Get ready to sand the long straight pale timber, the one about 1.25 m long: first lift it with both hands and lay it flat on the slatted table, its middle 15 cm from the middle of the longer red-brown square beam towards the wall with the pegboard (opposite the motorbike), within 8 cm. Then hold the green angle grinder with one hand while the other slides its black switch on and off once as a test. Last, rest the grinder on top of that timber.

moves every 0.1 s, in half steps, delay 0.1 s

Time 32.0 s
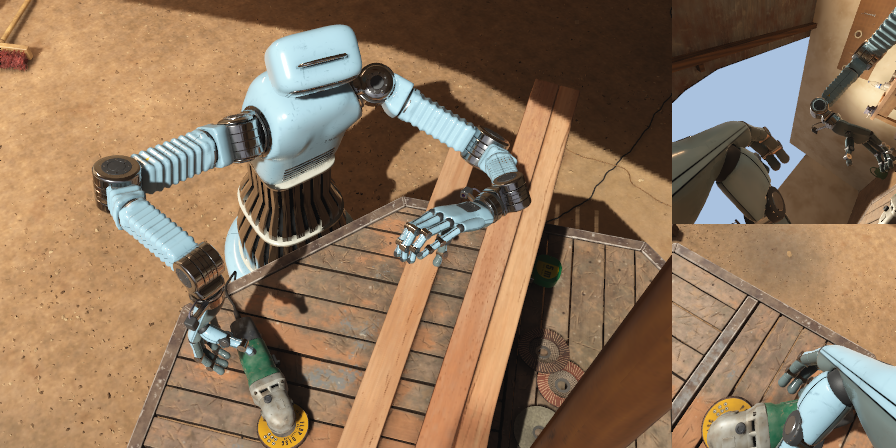C557 R456821378575555463442581504102t516530627i525648628m507649627r489649623l472652606e398775451 L548791419458566438569568525103t517471626i525352627m507352627r489351622l472348606e598826516

R509522499491466514500
R513522498491466514500
R515522499493466514500
R517522500493466514500
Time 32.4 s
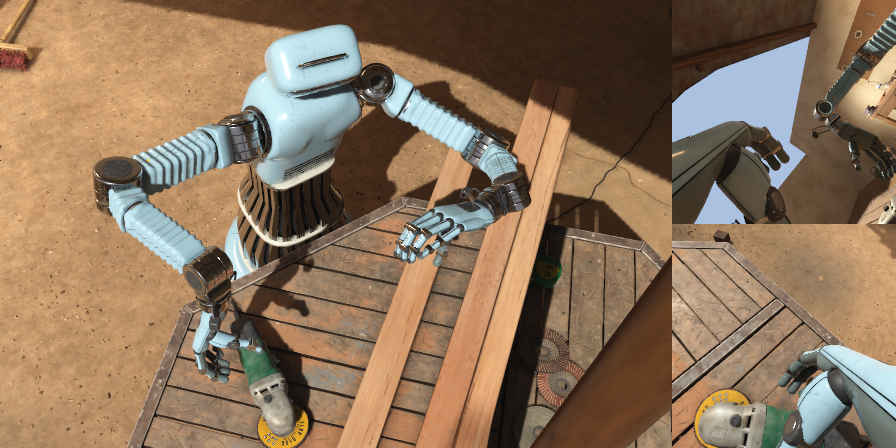C557 R458827379577561480436574482102t516530627i525648628m507649627r489649623l472652606e398776451 L548791419458566438569568525103t517471626i525352627m507352627r489351622l472348606e598826516

R516522502491468512500
R516520504492470510500
R512516502495476507500
R508510501498484506500
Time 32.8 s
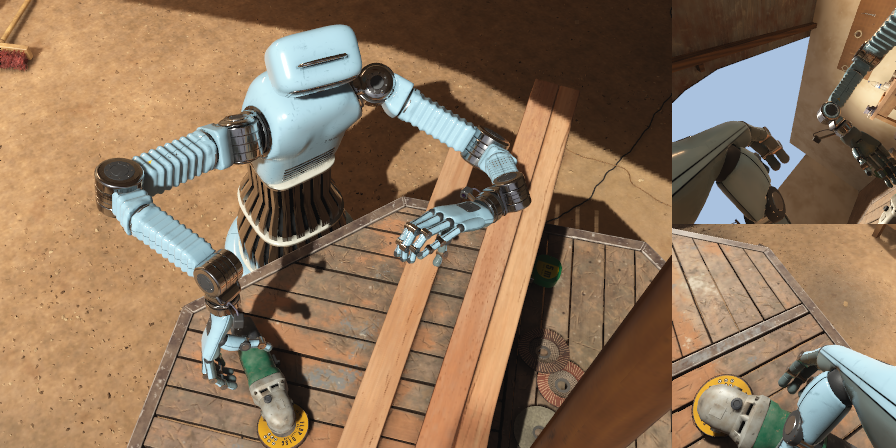C557 R462832380574567495436567462102t516530627i525648628m507649627r489649623l472652606e398776450 L548791419458566438569568525103t517471626i525352627m507352627r489351622l472348606e598825516

R504504501
hold
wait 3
L501500503
hold
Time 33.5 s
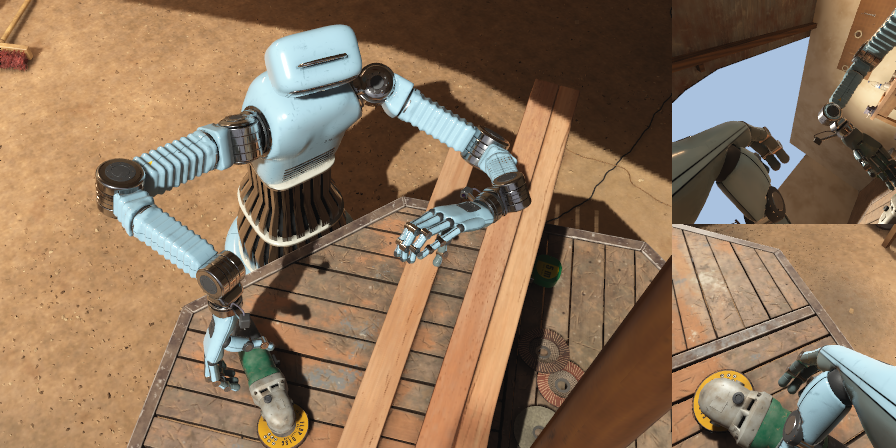C557 R462833380573568498437566459102t516530627i525648628m507649627r489649623l472652606e399776449 L548791419458566438569568525103t517471626i525352627m507352627r489351622l472348606e598826516

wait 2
L500500500t505496501i500496499m500499500
Lt532476500i501480493m500491500r500496500
Lt556448484i503464483m499462493r498482496l497496496
Lt554424459i503459472m499451486r495462486l492489489
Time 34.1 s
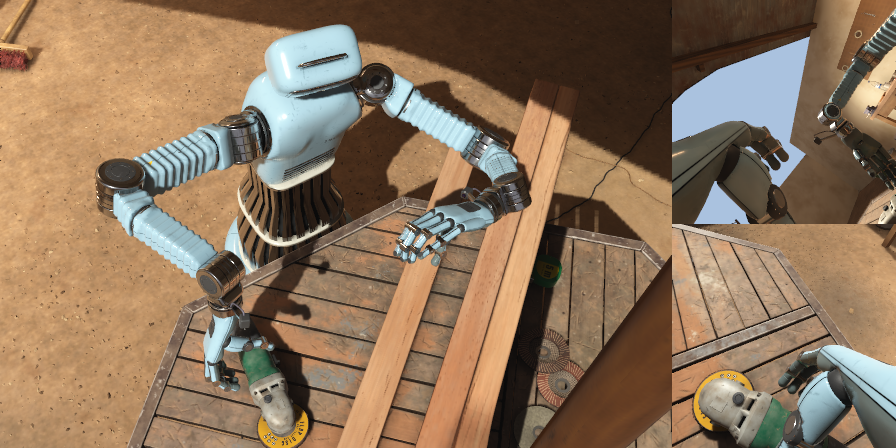C557 R462833380573568498437566459102t516530627i525648628m507649627r489649623l472652606e399776449 L548791420458566438569568525101t527464628i525345626m507349628r489350622l472348606e598826516

Lt517418440i503469473m498448468r494459479l487482479
Lt484438449i502481478r494469477l487482476
Lt478469474i501491487m499485482r497484483
Lt487491494i501498496m500497496
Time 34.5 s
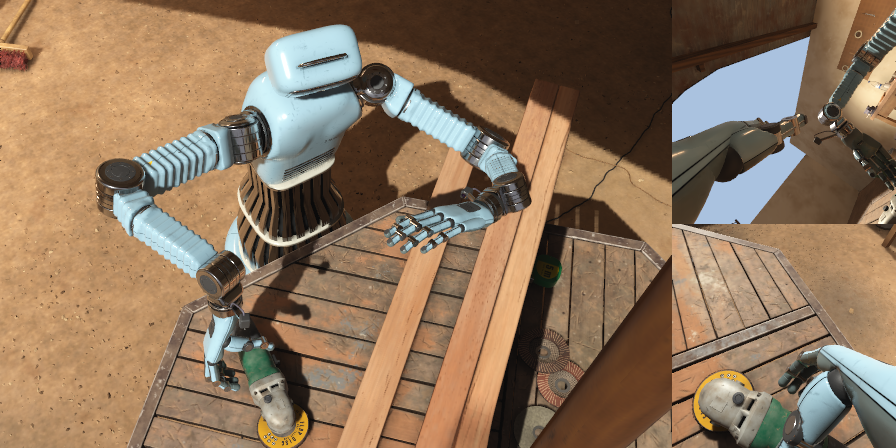C557 R462833380573568498437566459102t516530627i525648628m507649627r489649623l472652606e399776449 L548791420458566438569568525061t574371569i529300593m505288600r482304601l459330586e598826516

Lt495502507i501508511m500528528r500509509l499501501
Lt492508516i501517523m500601542r504566539l502522523
Lt484513519i502524528m501642496r508626515l514580533
Lt477513513i502526525m501613441r508624459l522610492
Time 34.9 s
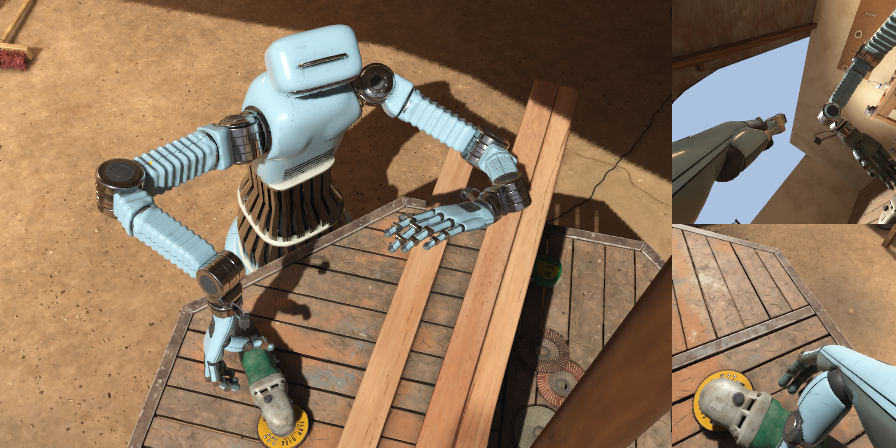C557 R462833380573568498437566459102t516530627i525648628m507649627r489649623l472652606e399776449 L548791420458566438569568525034t559365570i530305601m505324630r482318614l456331586e598826516

Lt481511508r505572437l517585455
Li500511508l511534448
Lm500501492
Lt499502502r500500497
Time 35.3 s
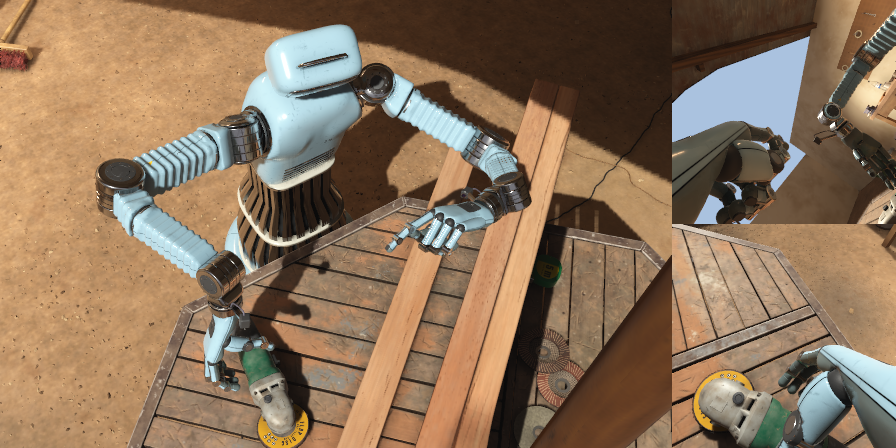C557 R462833380573568498437566459102t516530627i525648628m507649627r489649623l472652606e399776449 L548791420458566438569568525000t536379585i532331625m506437572r491442571l478442565e598826516

R500504500 Lt500501500r500500497l500500498
R502514501 Lt500501500r500500497
R503530499498498499500 Lr500500497l500500499
R503546499e503498499 Lr500500497
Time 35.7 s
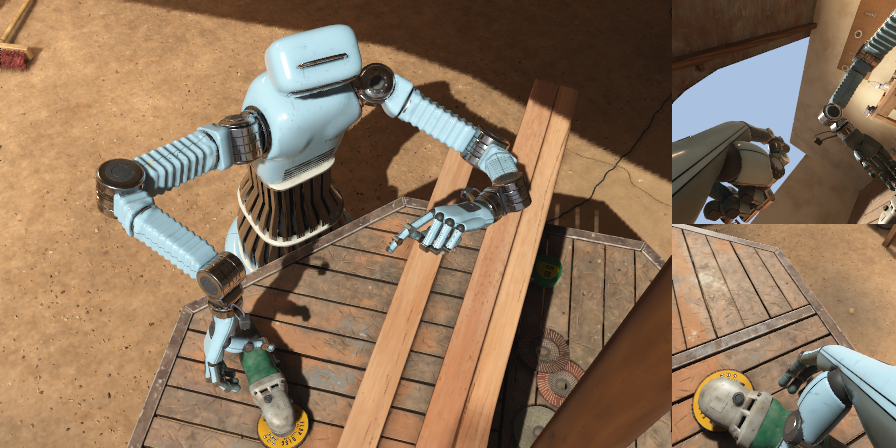C557 R463834380573568498437566459102t516530627i525648628m507649627r489649623l472652606e399776449 L548791420458566438569568525000t535381585i532333627m506438569r491443567l478443557e598826516

R507552498500498500500e509496493
R513550498e514502486 Lr500499498
R517550500e515508482
R523542500e520502482
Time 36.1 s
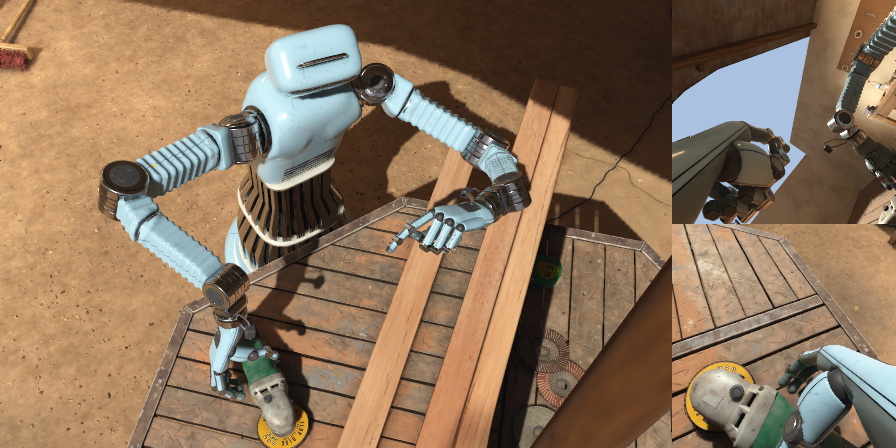C557 R464845379573568499438566458102t516530627i525648628m507649627r489649623l472652606e401776447 L548791420458566438569568525000t535381586i532333627m506438569r491442564l478443557e598826516

R523534500
R522526499
R516520502t500501502i500496500m500495500r500496500l500496500
R512516502t500503501r499497500
